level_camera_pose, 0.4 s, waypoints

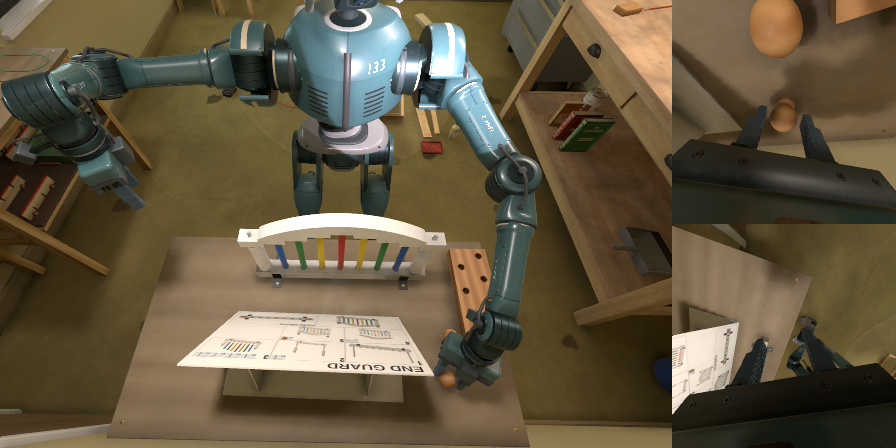R -392 477 346, 0 100 0, -49 0 87, 50. L 265 771 41, -19 93 -32, 86 0 -51, 46. Base. Camera 807, 0 87 50, 100 -1 0
R402619337500600500451500587050 L566693260481593468586500449046 B500500500

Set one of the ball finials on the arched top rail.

R402619336 L566695259481593468586500449046
